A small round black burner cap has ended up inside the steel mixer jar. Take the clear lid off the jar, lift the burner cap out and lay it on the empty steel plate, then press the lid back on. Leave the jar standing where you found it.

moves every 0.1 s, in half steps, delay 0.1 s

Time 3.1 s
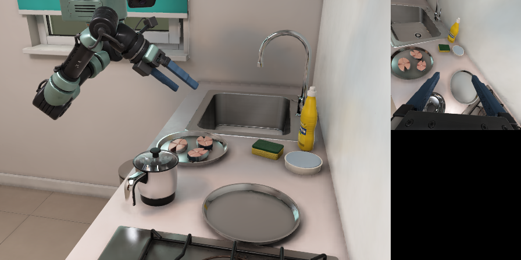C525 R499575476569567528559470425080e408586483

hold
R500494500
R500480500e500482500
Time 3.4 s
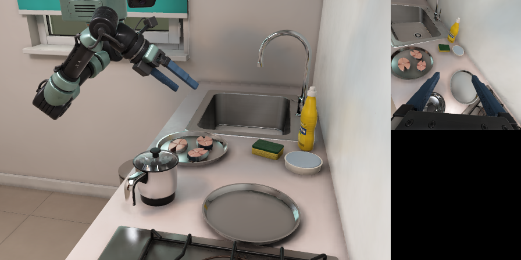C525 R499574476569567528559470425080e409586483

R500466500e500464500
R500456500e500456500
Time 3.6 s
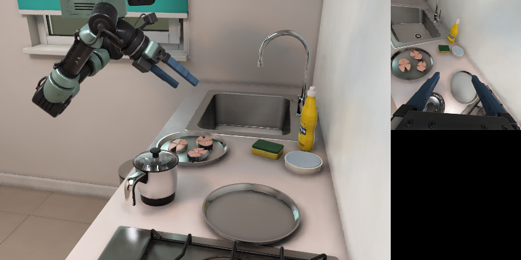C525 R499571476569567528559470425080e409584483

R500452500e502454499
R500454500e502456499
